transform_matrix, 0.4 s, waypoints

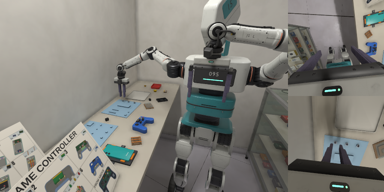R -80 -734 67, 0 0 -100, -5 100 0, 27. L 373 -15 348, 0 0 -100, 0 -100 0, 128. Base. Camera 1049 4 611, -84 -39 -38, -42 91 -1
right matrix: -0.999 -0.048 0.004 -0.080 -0.048 0.999 0.002 -0.734 -0.005 0.002 -1.000 0.067; gripper: 0.027
left matrix: 1.000 0.000 0.000 0.373 0.000 -1.000 -0.001 -0.015 0.000 0.001 -1.000 0.348; gripper: 0.128
base: 0.000 0.000 0.000

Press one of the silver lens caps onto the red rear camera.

right matrix: -0.999 -0.039 -0.002 -0.085 -0.039 0.999 -0.003 -0.737 0.002 -0.003 -1.000 0.055
left matrix: 1.000 0.000 0.000 0.373 0.000 -1.000 0.000 -0.015 0.000 0.000 -1.000 0.348
